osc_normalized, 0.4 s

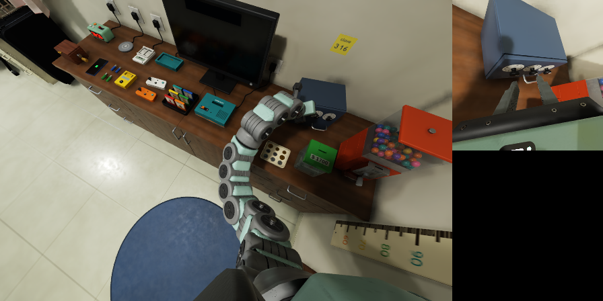R 328 -576 162, -21 -72 -67, -60 -44 66, 39. Base. Camera 263 -36 742, 28 -23 -93, -64 -76 0

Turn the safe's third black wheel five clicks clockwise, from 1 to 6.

[-0.064, -0.049, -0.072, -0.231, 0.386, -0.052, 0.28, 0.000, 0.000, 0.000]
